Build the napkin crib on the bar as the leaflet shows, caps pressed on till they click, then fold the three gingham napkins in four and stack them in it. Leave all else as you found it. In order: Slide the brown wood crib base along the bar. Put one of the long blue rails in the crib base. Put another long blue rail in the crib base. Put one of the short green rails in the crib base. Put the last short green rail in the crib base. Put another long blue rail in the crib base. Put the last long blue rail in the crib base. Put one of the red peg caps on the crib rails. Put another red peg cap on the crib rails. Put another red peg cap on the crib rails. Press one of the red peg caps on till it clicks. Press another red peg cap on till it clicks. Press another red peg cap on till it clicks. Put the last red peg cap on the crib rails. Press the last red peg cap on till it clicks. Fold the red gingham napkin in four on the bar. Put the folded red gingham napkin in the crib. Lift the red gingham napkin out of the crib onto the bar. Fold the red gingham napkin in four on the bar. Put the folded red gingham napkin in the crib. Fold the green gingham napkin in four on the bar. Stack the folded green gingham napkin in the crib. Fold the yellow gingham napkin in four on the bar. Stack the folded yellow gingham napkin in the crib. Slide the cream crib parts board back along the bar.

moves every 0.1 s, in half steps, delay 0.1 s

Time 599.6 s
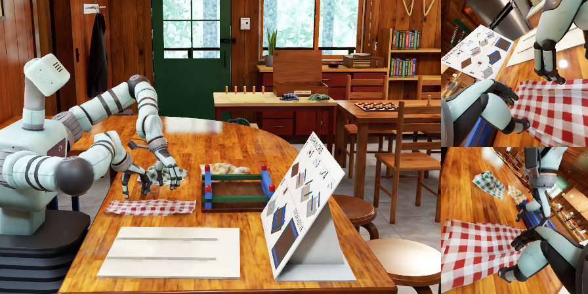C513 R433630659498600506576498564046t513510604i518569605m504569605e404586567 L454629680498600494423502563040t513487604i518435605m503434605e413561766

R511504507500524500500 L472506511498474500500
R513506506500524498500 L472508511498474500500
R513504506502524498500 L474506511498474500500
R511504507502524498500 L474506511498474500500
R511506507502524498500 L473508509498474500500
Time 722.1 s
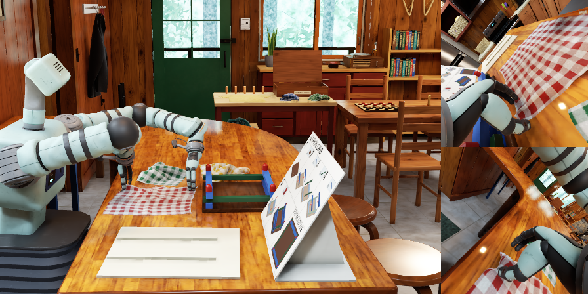C513 R414641717500600500502500600044t513511604i518568605m504568605e422573626 L472641716501600500499500600044t513489604i517432605m504432605e411591784

R493502507 L488500500
R493502507 L490502501
R493502505 L490502501
R494502503 L490500499
L490500497
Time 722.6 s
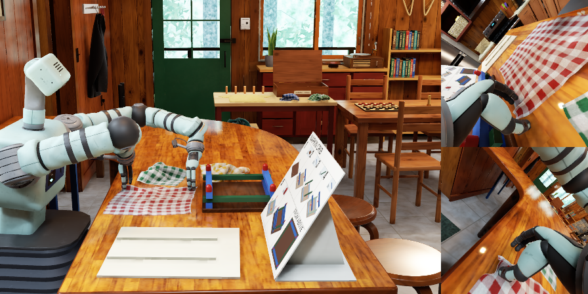C513 R414641719500600500502500600044t513511604i518568606m504568605e422573628 L472641717501600500499500600044t513489604i518432605m504433605e410591785

R492502501
L489500495
hold
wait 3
R492502497
R495502495 L489500493500504502500
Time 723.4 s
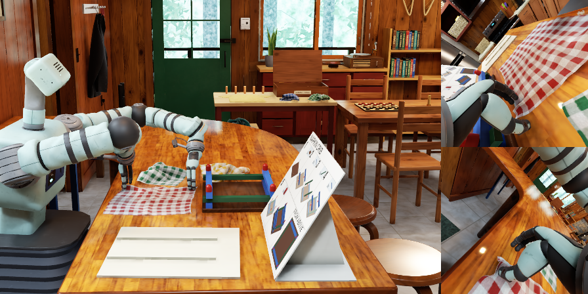C513 R414641720500600500502500600044t513511604i518568606m504568605e422573628 L472641718501600500499500600044t513489604i518432605m504433605e410591786

R495502495
L489502493500502500500
R492502497
L489500493
R492500499 L489498493
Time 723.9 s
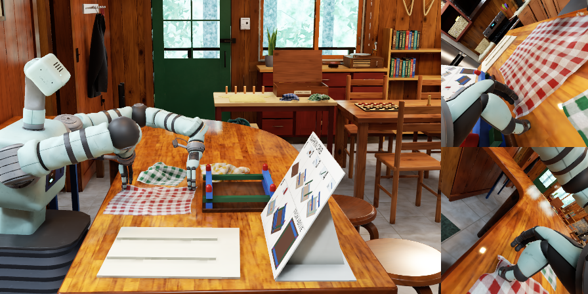C513 R415641719500600500502500600044t513511604i518568606m504568605e422573628 L472641718500600499499501600044t513489604i518432605m504433605e410592785

R492496499 L489494493
R492490499 L489488493
R492484499 L489482493
R492478499 L487478492
R494476499 L487478494
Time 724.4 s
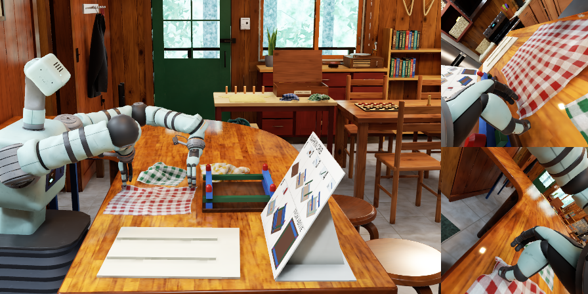C513 R415638719500600500502500600044t513511604i518568606m504568605e421572627 L472638718500600499499501600044t513489604i518432605m504433605e410591785

R494478497 L489478495
R492484499 L489482493
R492490499500502498500 L487488490
R494494499
L489500493502502500500
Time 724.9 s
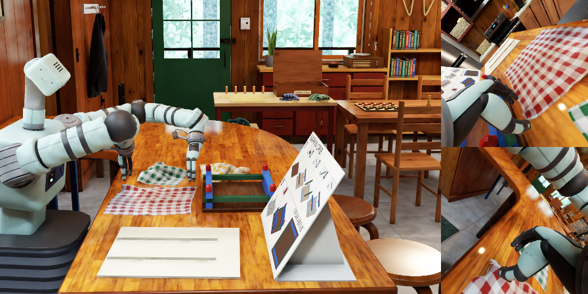C513 R415633719500600500503500600044t513511604i518568606m504568605e420568627 L472633718500600499499501600044t513489604i518432605m504433605e410588785

R494502499500500500500
hold
hold
hold
R492502487t500498501i500501500m500502500 L486500482t500502501i500498500m500498500
R491502473 L484502468
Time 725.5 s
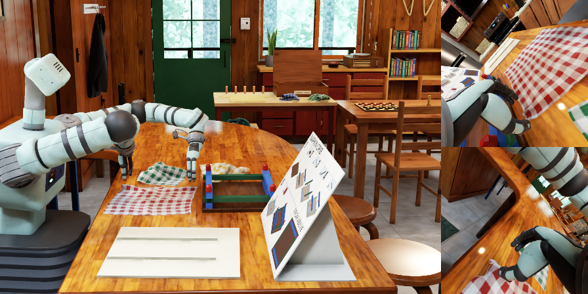C513 R415633719500600500503500600044t513511604i518568606m504568605e420568626 L472633718500600500499500600044t513489604i518432605m504433605e410588785

R491502459t500499500m500501500 L481502455500504500500t500501500e541516449
R490504448i500501500 L480502447e541512445
R491506446 L481502443
R490506448502500500500 L481502443498502498500
R490506448 L483504445
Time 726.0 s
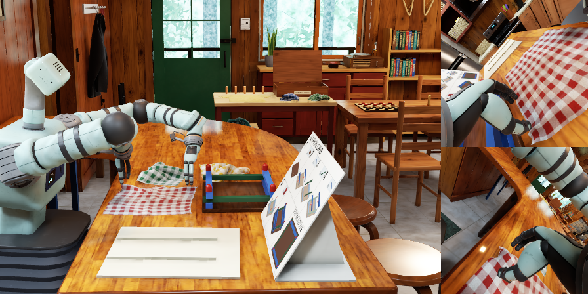C513 R414633708500600500503500600046t513510604i518569606m504569605e420568616 L470633707500600500500500600047t513490604i518431605m504431605e413587780

R490506448 L484504448498502500500
R490512450 L484510450
R489520456 L484518452
R490528468 L486524464500502500500
R491532479 L491528479
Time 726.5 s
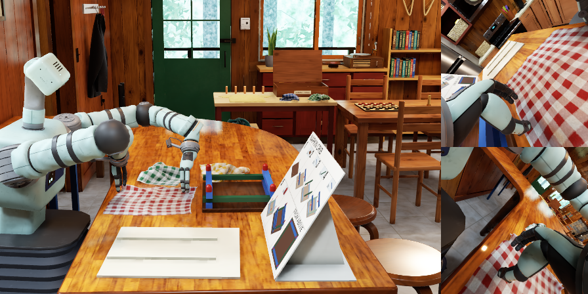C513 R414636694500600502502498600047t513510604i518569606m504569605e419571601 L468636693500600499500501600047t513490604i518431605m504431605e418588774

R491528489500504502500 L492524487
R490520497 L493518491
R490512501
L490502497
R490504501
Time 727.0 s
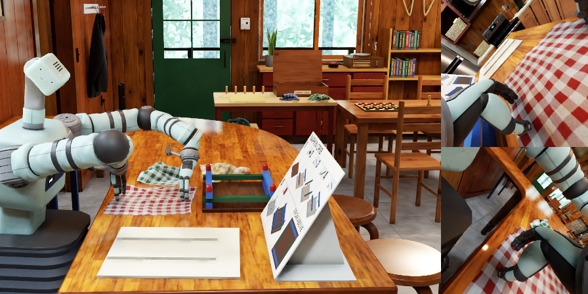C513 R414641691500600502503498600047t513510604i518569606m504569605e420575598 L468641690500600498501502600047t513490604i518431605m504431605e420591771

hold
R492504501
hold
hold
hold
R490508503 L490504499
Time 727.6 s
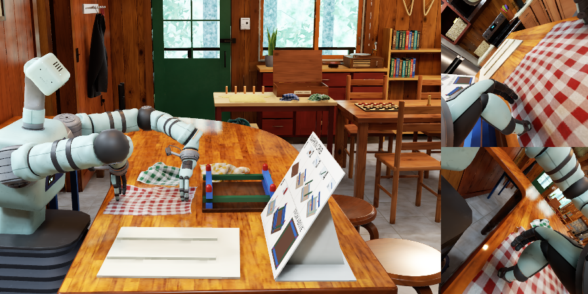C513 R414641691500600502503498600047t513510604i518569606m504569605e420575598 L468641690500600498501502600047t513490604i518431605m504431605e419591772

R487514504 L490512501
R487516504 L492514501
R490508503 L492512499
hold
R492506501 L492506497
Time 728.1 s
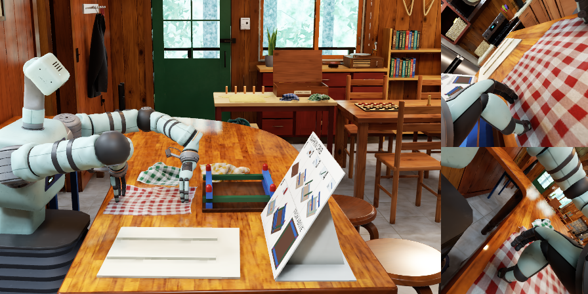C513 R413643691500600502503498600047t513509604i518569606m504569605e420577599 L468643691500600498501502600047t513490604i518431605m504431605e419593772

R494508501498502502500
R492508501 Lt500500501
R492510501 L492504499t500500501
hold
hold
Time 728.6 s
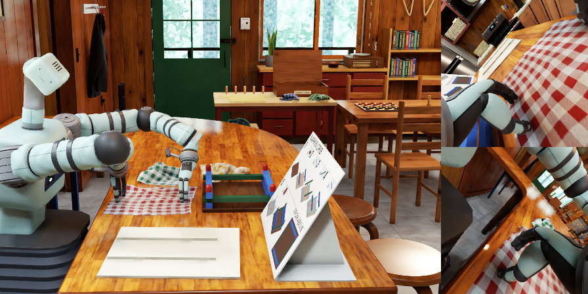C513 R413643691499600501503499600047t513509604i518569606m504569605e421577599 L468643691500600499501501600047t512490605i518431605m504431605e419593772

Rt499500501
hold
Rt500505500i500495500m500495500 Lt501496500i500505500m500505500
R492508501
Ri500495500m500495500 L496504499i500505500m500505500
R492506501t500505500i500494500m500495500 Lt501496500i500505500m500505500
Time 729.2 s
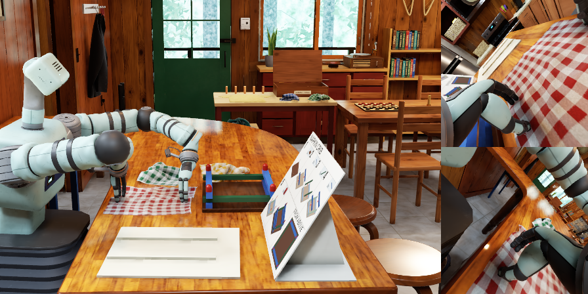C513 R413643691499600501503499600041t513511604i518565606m504565605e420577599 L468643691500600499501501600043t512490605i518435605m504434605e419592772

Rm500495500 Lt501496500i500505500m500505500
Rt500504500i500494500m500495500 Lt501495500i500505500m500505500
R490508501t500505500i500494500m500495500 L494502497i500505500m500505500
Ri500494500m500495500 Lt500495500i500505500m500505500
Rt500505500i500494500m500495500 L494504497t500494500i500505500m500505500
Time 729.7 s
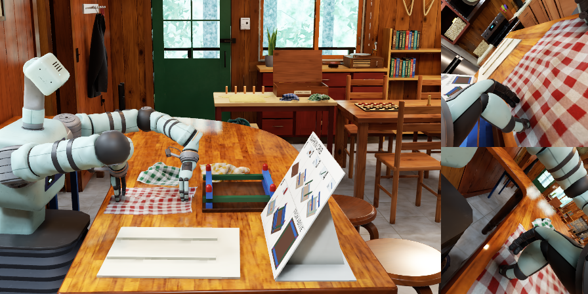C513 R413643691499600501503499600030t513515604i518557606m504558605e420577599 L468643691500600499501501600032t513487605i518442605m504442605e419592772

Rt500505500i500494500m500495500 Lt500494500i500505500m500505500
Rt500505500i500493500m500495500 Lt500494500i500505500m500505500
R492506501t500505500i500493500m500495500 Lt500493500i500505500m500505500
Rt500506500i500493500m500495500 Lt500493500i500505500m500505500
Rt500506500i500493499m500495500 Lt500492500i500506500m500505500
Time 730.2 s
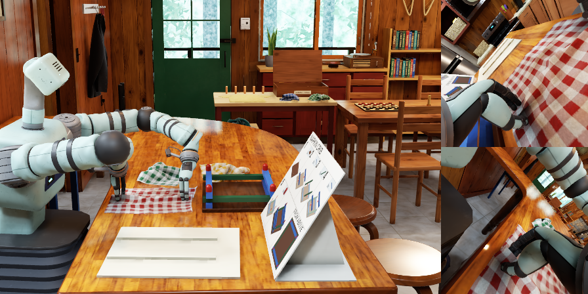C513 R413643691499600502503498600016t513520605i518548606m504550605e420577599 L468643691500600499501501600019t512481605i518449606m504449605e419592772

Rt500506500i500492499m500495500 Lt500492500i500506500m500505500
R490508501t500506500i500493499m500495500 Lt500492499i500506500m500506500
Rt500506500i500495499m500495500 Lt501491499i500506499m500506500
R492508501t500507500m500494500 Lt501492499i500507498m500506499
Rm500494499 Lt501493499m500506499
